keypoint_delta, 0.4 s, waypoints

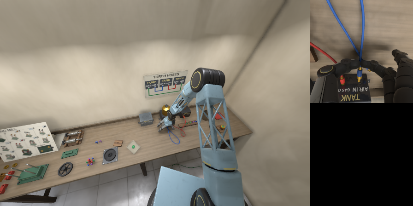R 132 974 610, -10 99 11, -97 -7 -23, 0, tips 0 -15 159, 30 95 176, 0 7 162, -30 94 177. Base. Head 15 45. Camera 1813, 0 71 71, 100 0 0

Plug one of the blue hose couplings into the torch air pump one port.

R387495464502500490502500490t500508495i500500500m500488493r500500500 B500500500
